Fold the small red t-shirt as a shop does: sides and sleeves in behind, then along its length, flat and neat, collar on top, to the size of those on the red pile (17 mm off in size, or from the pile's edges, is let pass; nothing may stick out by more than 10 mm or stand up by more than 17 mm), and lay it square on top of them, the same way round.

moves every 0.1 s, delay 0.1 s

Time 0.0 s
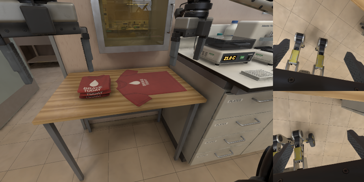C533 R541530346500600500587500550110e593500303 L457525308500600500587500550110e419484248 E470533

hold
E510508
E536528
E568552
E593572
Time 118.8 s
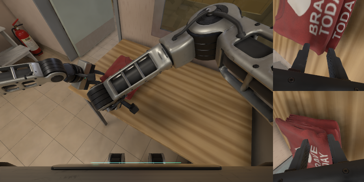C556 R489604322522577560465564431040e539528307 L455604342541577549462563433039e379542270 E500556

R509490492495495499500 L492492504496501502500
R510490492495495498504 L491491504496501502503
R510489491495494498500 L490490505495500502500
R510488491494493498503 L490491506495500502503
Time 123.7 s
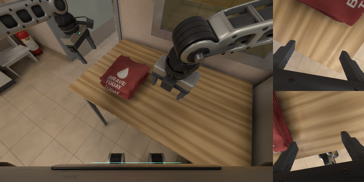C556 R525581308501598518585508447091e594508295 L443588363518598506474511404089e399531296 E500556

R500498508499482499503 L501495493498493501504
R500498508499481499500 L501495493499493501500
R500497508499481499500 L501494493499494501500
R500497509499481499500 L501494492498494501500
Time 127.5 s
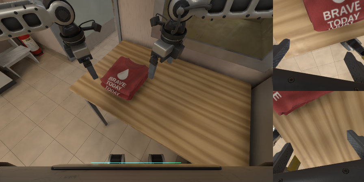C556 R522579330494600503570502571109e590511298 L452586336505600502551499414110e392528291 E500556

L509511488499489501500
L509512488499489501500
L509513488499490501500
L509514489499490501500
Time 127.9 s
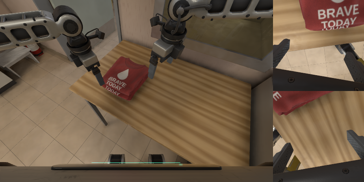C556 R522579330494600503570502571109e590511298 L456591331503600501564499423110e394530291 E500556

L509514489499490500500
L509514489499490500500
L509515489500490501500e504503503
L509516490500489501500
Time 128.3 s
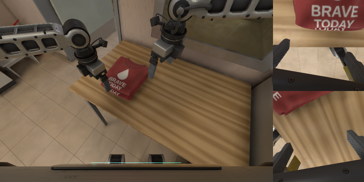C556 R522579330494600503570502571109e590511298 L459598326502600501575499434110e395533292 E500556

L509516490500489501500
L509517489499490501500
L508518490499492501500
L507519493500493500500
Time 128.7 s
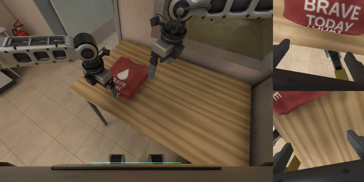C556 R522579330493600503571502571109e590511298 L463605322500600500584500446110e398537294 E500556

L506519495500495500500
L504519497500497500500
L502519498
L500499500
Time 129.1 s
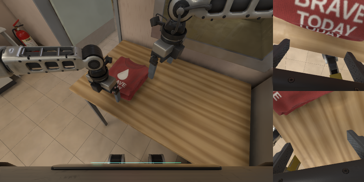C556 R522579330493600503571502571109e590511298 L465613320500600500587500450110e400541294 E500556

hold
hold
hold
L499500499
hold
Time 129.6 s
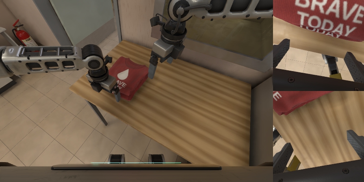C556 R522579330493600503571502571109e590511298 L465611321500600500587500451110e400540294 E500556

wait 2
R500501500 L500501500
R500505500 L500505500
R500509500e500509500 L500509499e500509500
R500512500e500512500 L500512499e500511499
hold
R500512500e500512500 L500512499e500511499
Le500512500
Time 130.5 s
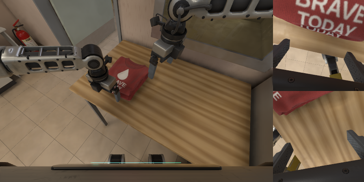C556 R522579330493600503571502571109e590512298 L465612321500600500587500451110e400541294 E500556

hold
R500500500 L500500500
L500503498
L500505499
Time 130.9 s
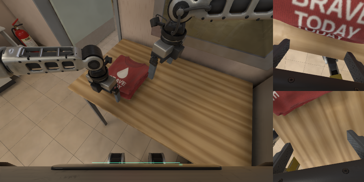C556 R522580330494600503570502571109e590512298 L465612320500600500587500450110e400541294 E500556

L501505500
L501505500
L501506501
L501507501
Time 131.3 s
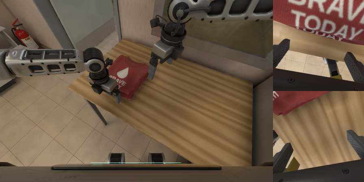C556 R522580330494600503570502571109e590512298 L465614320500600500587500450110e400542294 E500556

L501506501
L501506501
L502505502
L502505503
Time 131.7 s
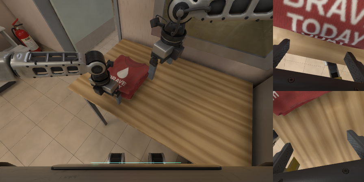C556 R522580330494600503570502571109e590512298 L466617321500600500587500450110e401543295 E500556

L502504504
L502503505
L503503505
L503502504
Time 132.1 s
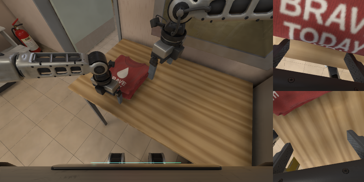C556 R522580330494600503570502571109e590512298 L467619323500600500587500450110e402544295 E500556

L502501503
L502500504
L502500504
L502500503
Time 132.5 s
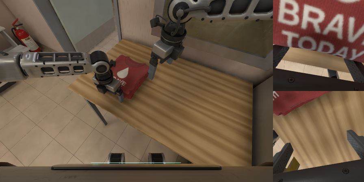C556 R522580330494600503570502571109e590512298 L468619324500600500587500450110e404545296 E500556

L502500504
L502500504
L502500504
L502500504
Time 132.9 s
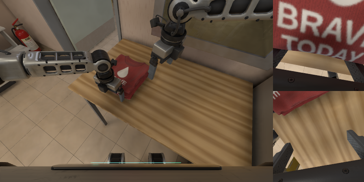C556 R522580330494600503570502571109e590512298 L469619326500600500587500450110e405545297 E500556

L502499504
L502500503
L502500503
L502500504
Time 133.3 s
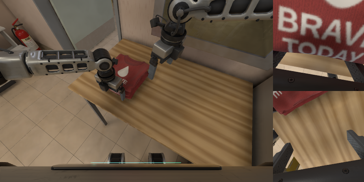C556 R522580330494600503570502571109e590512298 L469619327500600500587500450110e407545298 E500556

L502500504
L502500504
L502500504
L502500504
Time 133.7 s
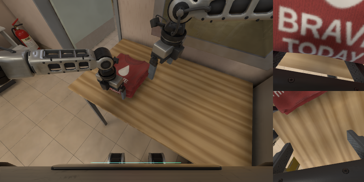C556 R522580330494600503570502571109e590512298 L470619329500600500587500450110e408545298 E500556

L502500503
L502500504
L502500504
L502500504
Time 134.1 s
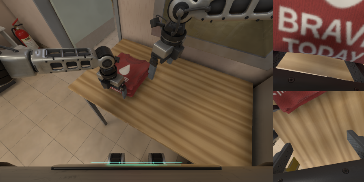C556 R522580330494600503570502571109e590512298 L471619331500600500587500450110e409545299 E500556

L502500503
L502500503
L502500504
L502501504
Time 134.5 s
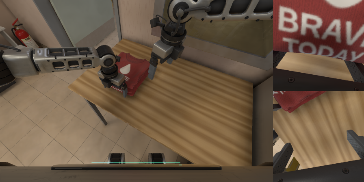C556 R522580330494600503570502571109e590512298 L472619332500600500587500450110e410545299 E500556

L502501503
hold
hold
L500500500
R498501504
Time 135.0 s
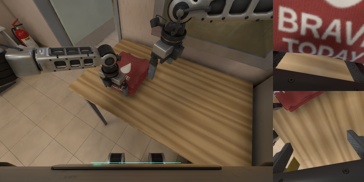C556 R522580330494600503570502571109e590512298 L472619333500600500587500450110e411545300 E500556

R496502508501501500495
R495502511501502501500
R494503513501502501492
R493503514501502501500
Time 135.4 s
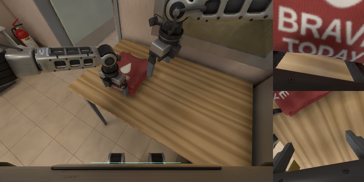C556 R520580335493600504572502569099e587513300 L472619333500600500587500451110e411545300 E500556

R493504515502502501495
R493504516502502501500
R492504516502502501495
R491505517502502501500
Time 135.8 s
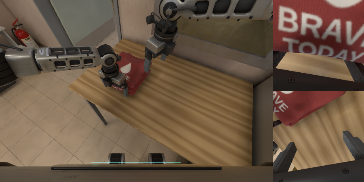C556 R517582341492599507574501567089e583515302 L472619333500600500587500451110e411545300 E500556

R491506518502502502494
R490506518502503502500
R490506517502503501494
R489507517503503501500
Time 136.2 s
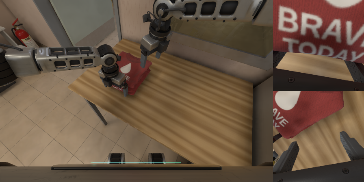C556 R513585349490599510577501564077e578517305 L472619333500600500587500451110e411545300 E500556

R489507517503503502494
R489508517502502502500
R489509516502502501494
R488509515503503501500
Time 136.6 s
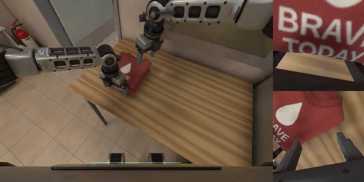C556 R508588356488598514579501561065e571521307 L472619333500600500587500450110e411545300 E500556

R488509514503503501495
R488510513502503501500
R488509513502502502495
R488509512502502502500
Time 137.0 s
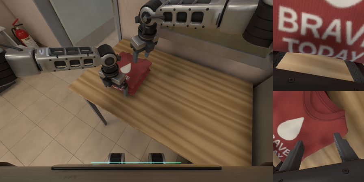C556 R503592362487598517581500558055e565524308 L472619333500600500587500450110e411545300 E500556

R488510511502502501495
R489509511502502501500
R490509510502502501497
R491508509502502501500
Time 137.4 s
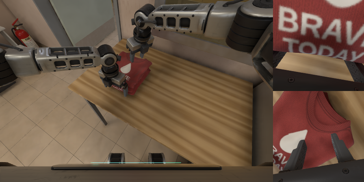C556 R498597367486597520583500556047e558528309 L472619333500600500587500450110e411545300 E500556

R491508507502502501497
R493507507
R494505506501501501500
R496504504
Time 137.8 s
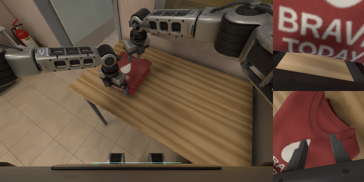C556 R495600370485596523584500554044e553530309 L472619333500600500587500450110e411545300 E500556

R498504501
R499504500
R500504500
R500504501
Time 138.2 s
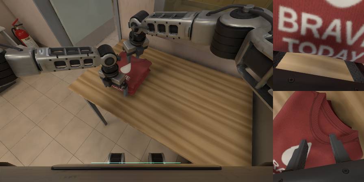C556 R494601371485596523584500554044e552531309 L472619333500600500587500450110e411545300 E500556

R500505501
R499505500
R499505500
R500506500
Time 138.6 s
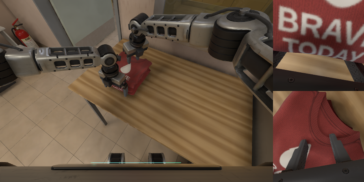C556 R494603371485596523584500554044e551533309 L472619333500600500587500450110e411545300 E500556

R500506500
R499505500
R499505500
R500505500
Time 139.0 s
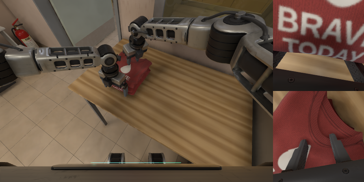C556 R494606371485596523584500554044e551534308 L472619333500600500587500450110e411545300 E500556

R500504500
R500504500
R500504500
hold
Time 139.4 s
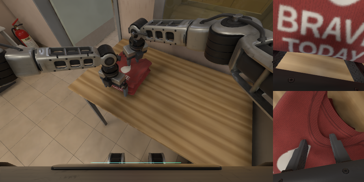C556 R494607371485596523584501554044e550535308 L472619333500600500587500450110e411545300 E500556

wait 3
R499502499
hold
R499502499
R499502498
R498502497
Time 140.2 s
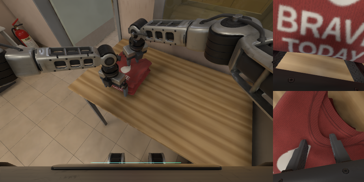C556 R493607371485596523584500554044e550535308 L472619333500600500587500450110e411545300 E500556

hold
R498502497
hold
R498502497
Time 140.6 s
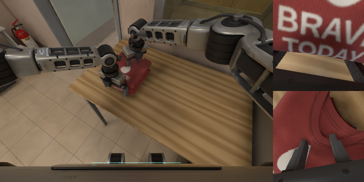C556 R493607370485596523585500553044e551535308 L472619333500600500587500450110e411545300 E500556

hold
R498502498
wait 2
R499502498
hold
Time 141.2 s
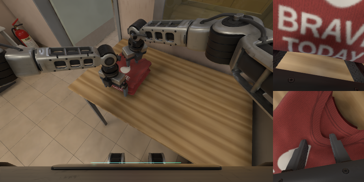C556 R493607369485596523585500553044e551535308 L472619333500600500587500450110e411545300 E500556

hold
hold
hold
hold
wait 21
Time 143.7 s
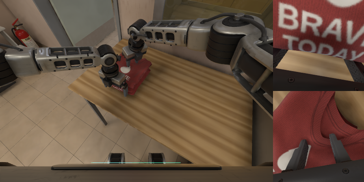C556 R493607369485596523585500553044e551534308 L472619333500600500587500451110e411545300 E500556

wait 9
R499502500
hold
R500502501
R500502502
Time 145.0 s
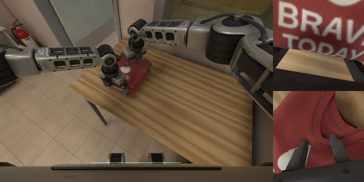C556 R493607370485596523584500553044e551535308 L472619333500600500587500450110e411545300 E500556

R501502502
R502502503
R502502503
R502502503
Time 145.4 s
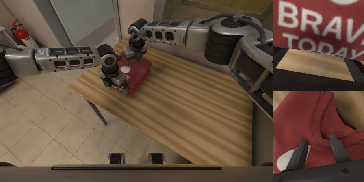C556 R493607371485596523584501554044e550535308 L472619333500600500587500450110e411545300 E500556

R502502503
R503501503 L501500500
R503499502
R502497501 L500500500
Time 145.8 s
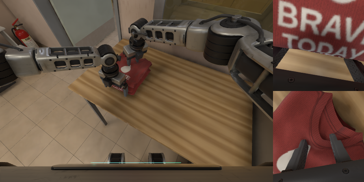C556 R494607371485596523584501554044e550535308 L473619333500600500587500451110e411545300 E500556

R501495500
R501493500
R501492499
R501491499
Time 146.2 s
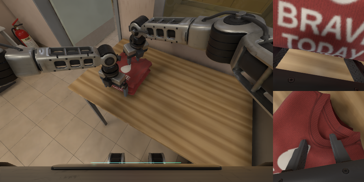C556 R494604371485596523584500554044e551533308 L472619333500600500587500450110e411545300 E500556

R501491499
R500492499
R500493499
R501494499
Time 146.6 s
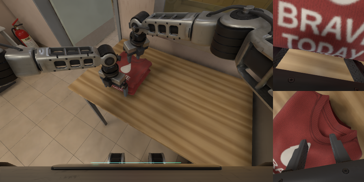C556 R495601371485596523584500554044e553532309 L472619333500600500587500450110e411545300 E500556

R503496498500502501500
R505498498500504502496
R507499497500504502500
R508498496499505502500e513494499
